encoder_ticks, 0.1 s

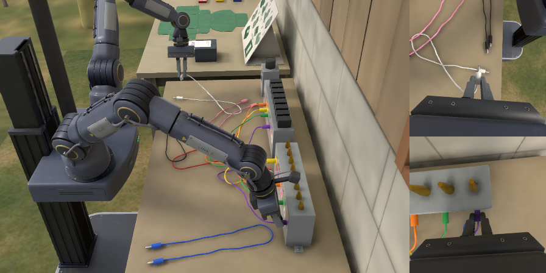R joints 15 47 -6 65 -9 43 -17, 646 -401 879, 35 1 -94, 1 -100 0, 12. L joints 84 21 53 104 -19 65 -117, 323 409 911, -1 -34 -94, -100 5 0, 12. Torso joints 481. Base. Camera 505 -1188 1741, -5 81 -59, 100 3 -4
2222,2579,1978,2782,1943,2540,1853,12,3006,2284,2654,3234,1834,2787,717,12,481,0,0,2048

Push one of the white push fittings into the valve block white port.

2218,2571,1974,2796,1942,2521,1860,0,3028,2256,2630,3227,1892,2747,811,0,481,0,0,2049
